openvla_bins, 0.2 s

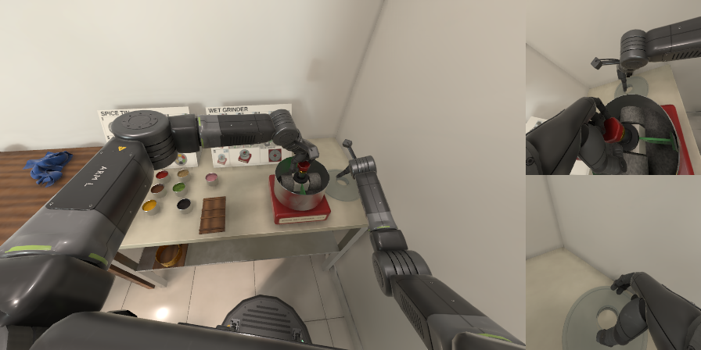R 380 -9 790, -19 30 94, 92 -29 28, 76, tips 15 1 125, 24 92 126, 6 92 126, -10 40 66, -22 39 60. L 143 -25 631, 0 68 73, -81 43 -40, 30, tips 16 -16 107, 16 -77 107, 6 -44 68, -10 -41 59, -22 -40 54. Base. Head 7 47. Camera 660, 0 -68 -73

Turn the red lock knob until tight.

128 128 128 128 128 128 201 128 128 128 128 128 128 128 128 128 128 128 128 128 128 128 128 128 128 128 79 76 76 128 128 128 128 128 128 128 128 131 128 127 130 128 128 128 128 128 128 128 128
